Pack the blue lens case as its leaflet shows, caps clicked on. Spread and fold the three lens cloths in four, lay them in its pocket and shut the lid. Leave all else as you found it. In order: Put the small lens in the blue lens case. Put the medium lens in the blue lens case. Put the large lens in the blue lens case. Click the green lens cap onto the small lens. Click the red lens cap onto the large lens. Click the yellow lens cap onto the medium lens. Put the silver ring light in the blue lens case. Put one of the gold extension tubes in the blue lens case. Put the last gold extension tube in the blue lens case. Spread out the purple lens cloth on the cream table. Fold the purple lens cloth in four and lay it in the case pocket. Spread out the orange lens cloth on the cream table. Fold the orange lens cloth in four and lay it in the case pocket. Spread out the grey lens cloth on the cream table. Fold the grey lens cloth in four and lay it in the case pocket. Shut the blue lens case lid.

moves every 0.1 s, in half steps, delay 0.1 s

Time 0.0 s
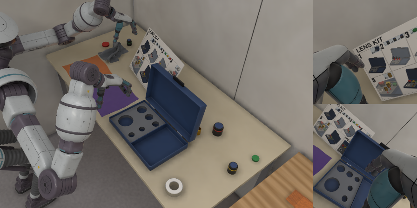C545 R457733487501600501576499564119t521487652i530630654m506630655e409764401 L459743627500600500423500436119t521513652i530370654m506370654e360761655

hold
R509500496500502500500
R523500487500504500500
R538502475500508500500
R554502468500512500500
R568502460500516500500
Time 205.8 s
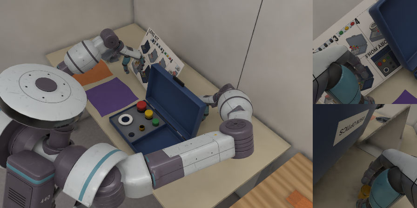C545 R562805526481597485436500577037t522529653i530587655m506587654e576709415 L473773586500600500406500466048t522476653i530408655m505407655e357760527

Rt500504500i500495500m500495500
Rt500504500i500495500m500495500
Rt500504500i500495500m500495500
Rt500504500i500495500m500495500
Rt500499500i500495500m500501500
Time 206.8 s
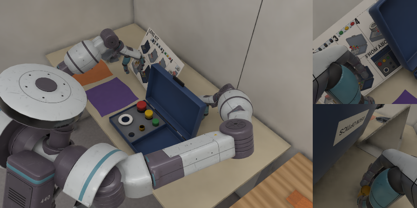C545 R562805526481597485436500577021t522536653i530577654m506578654e576709415 L473773586500600500406500466048t522476653i530408655m505407655e357760527

Ri500495499
hold
R504490500
R509474500
R520460493
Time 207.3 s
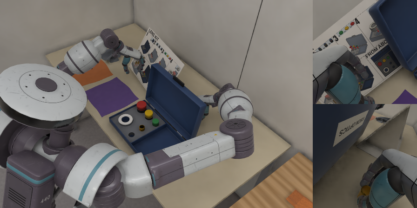C545 R562804526481597485436500577021t522536653i530577655m506579654e576709415 L473773586500600500406500466048t522476653i530408655m505407655e357760527

R530456482
R544462465t501509498i500495498m500496499
R557468449t501510498i500494498
R562478436t501511498i499493498m500495499
R564482433i499494498m501495498
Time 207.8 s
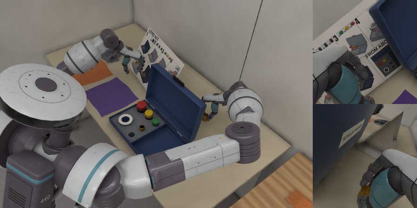C545 R572794519482597485436500577021t522536653i530576654m505578655e579704407 L473773586500600500406500466048t522476653i530408655m505407655e357760527

R565484431
R568484430t501511497
R562486429
R551488428
R532490422
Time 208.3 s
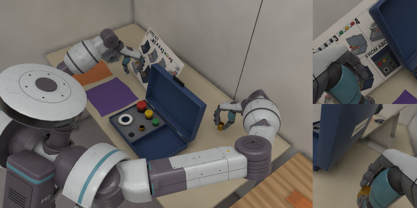C545 R590789498482597485436500577021t522536653i530576654m506578654e583703391 L473773586500600500406500466048t522476653i530408655m505407655e357760527

R511490417
R491490413
R477492408
R469492410499500502500
R463492414499502502500
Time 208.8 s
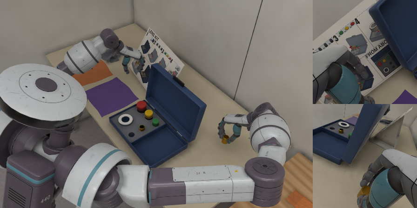C545 R591787477482597485436500577021t522536653i530576654m506578654e586701368 L473773586500600500406500466048t522476653i530408655m505407655e357760527

R450496425499506502500
R436496438499508502500
R424498452499512502500
R415500460499516502500
R410500464499516502500
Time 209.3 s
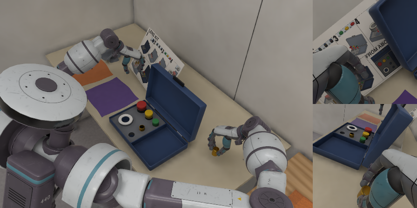C545 R574786458481597486443500582021t522536653i530576654m506578654e583702343 L473773586500600500406500466048t522476653i530408655m505407655e357760527

R410498464499516502500
R410498469499518502500
R410500473502518501500
R411500488502516501500
R412502507499514502500
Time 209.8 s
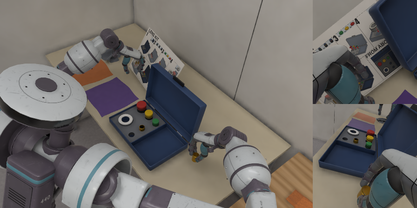C545 R552786450479597489455500589021t522536653i530576654m506578654e578707325 L473773586500600500406500466048t522476653i530408655m505407655e357760527

R413504525499514502500
R415504538502512501500
R415504543502512501500e519482556
R414504544500514500500e521480566
R414504544501514498500e519478579
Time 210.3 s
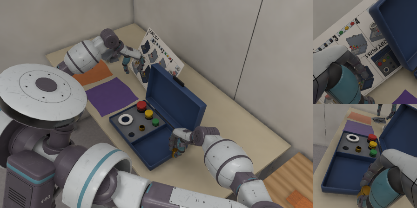C545 R526787458477597492468501595021t522536653i530576654m506578654e581704333 L473773586500600500406500466048t522476653i530408655m505407655e357760527

R416502545503512499500
R416504545502512501500
R415504547502512501500e512486600
R418504551501512498500e509496608
R421504553503510499500e503504611
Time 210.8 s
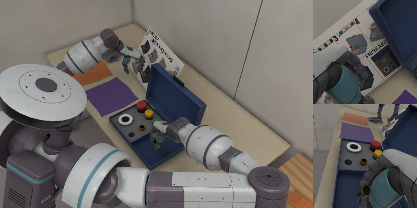C545 R502788470476597494479501598021t522536653i530576654m506578654e585698357 L473773586500600500406500466048t522476653i530408655m505407655e357760527

R424506559503506499500e498506615 Le498500499
R427510563e493512617
R431506567503502499500e486502618
R434510566e475490621 Le500500500
R445514559e473496604
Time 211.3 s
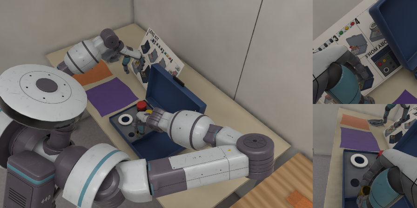C545 R482790487476597495483500598021t522536653i530576654m506578654e583698389 L473774586500600500406500466048t522476653i530408655m505407655e357761528

R455514548
R471526528
R489526517
R497520505
hold
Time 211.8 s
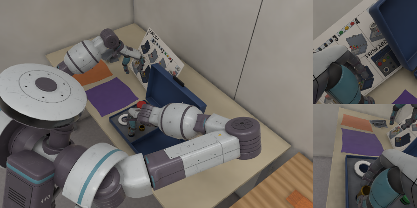C545 R473795496476597496483500598021t522536653i530576654m506578654e578700408 L473773586500600500406500466048t522476653i530408655m505407655e357760527

R500502500
hold
hold
hold
R502502501
R500504500
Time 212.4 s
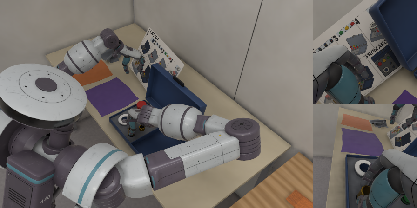C545 R473796496476597496483500598021t522536653i530576654m506578654e578701408 L473773586500600500406500466048t522476653i530408655m505407655e357760527

R499506502
R499508502
R500510500
R500510500
R500508500t502511498i500495499m500494498
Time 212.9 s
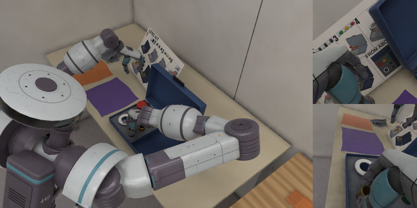C545 R473798496476597496483500598021t522536653i530576654m506578654e578703409 L473773586500600500406500466048t522476653i530408655m505407655e357760527

R500508500
R500508500
R500508500
R500508500
R500508500
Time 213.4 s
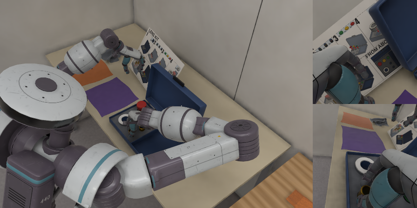C545 R473800496476597496483500598021t523536653i530577655m506578654e578704409 L473773586500600500406500466048t522476653i530408655m505407655e357760527

R500506500
hold
hold
R500500500t500509497
Rt500504499i500497499m500498499
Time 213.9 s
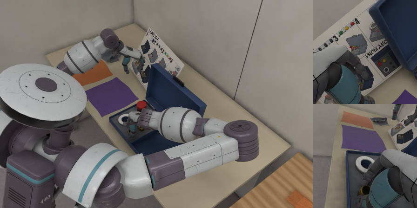C545 R473801496476597496483500598021t523536653i530577655m506578654e578705410 L473773586500600500406500466048t522476653i530408655m505407655e357760527

Rt500499500i500501500m500501500
hold
Ri500501500m500501500
Rt500499500i500501500m500501500
Rt500498500i500502500m500502500
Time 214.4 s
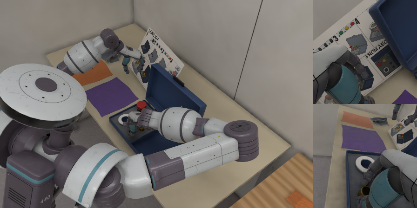C545 R473801496476597496483500598024t523534653i530578655m506580655e578705410 L473773586500600500406500466048t522476653i530408655m505407655e357760527

Rt500494500i500506500m500506500
Rt499494500i500507500m500506500
Rt499497500
Rt499500500
hold
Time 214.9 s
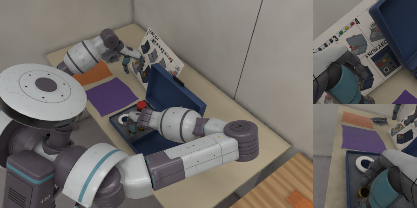C545 R473801496476597496483500598036t522529654i530585655m505586655e578705410 L473773586500600500406500466048t522476653i530408655m505407655e357760527

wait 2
R500476500
R500450500498500499500
R497438501497500494500e496448503
R495442502497500489500e488444514 Le500500500
R494444503495500484500e481434526 Le500498500
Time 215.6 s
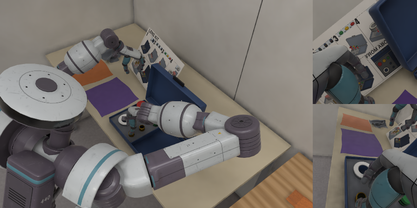C545 R473793496478597495483501599036t522529654i530586655m505586655e578698409 L473773586500600500406500466048t522476653i530408655m505407655e357760527

R494446506494498481500
R496468503
hold
R500500500
hold
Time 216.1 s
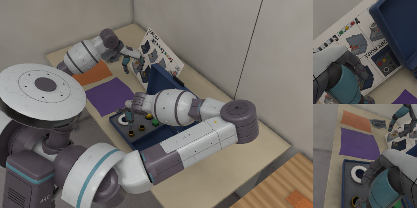C545 R472783497488599492482505598036t522529654i530586655m505586655e574686414 L473773586500600500406500466048t522476653i530408655m505407655e357760527

hold
B500502500
R500500500 B500504499
B500507497
B500509496
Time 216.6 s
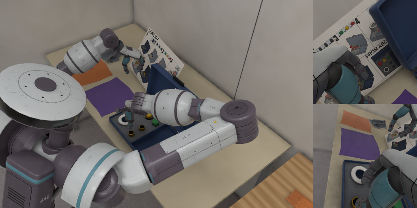C545 R472783497488599492483505598036t522529654i530586655m505586655e573686415 L473773587500600500406500466048t522476653i530408655m505407655e356760528

B499512496
B499515495
B500517494
B500519492
B499521492
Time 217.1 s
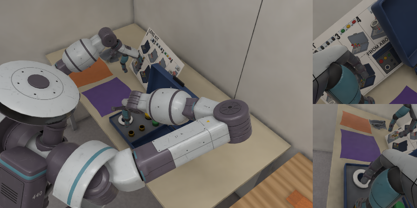C545 R467782500488599493484505599036t522529654i530586655m505586655e568686415 L470773589500600500405500468048t522476653i530408655m505407655e353760532

B499524491
B499526490
B499528489
B499530489
B500532488
